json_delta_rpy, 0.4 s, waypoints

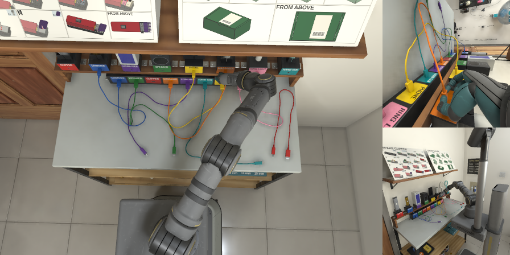R 636 -164 128, 66 4 -75, -3 100 2, 2, tips 15 29 90, 16 49 91, 6 38 52. Base. Camera 117 -52 1145, 29 1 -96, 2 -100 0

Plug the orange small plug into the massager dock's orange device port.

{"arm": {"position": {"x": 1.1, "y": 0.5, "z": 0.8}, "grip": 0.05, "thumb": {"thumb_x": 1.3, "thumb_y": -1.9, "thumb_z": 0.5}, "index": {"index_x": -0.9, "index_y": 1.5, "index_z": 0.1}, "middle": {"middle_x": 0.0, "middle_y": -0.8, "middle_z": 0.9}}, "base": {"forward": -0.3, "left": 0.2, "turn_left": 0.0}}
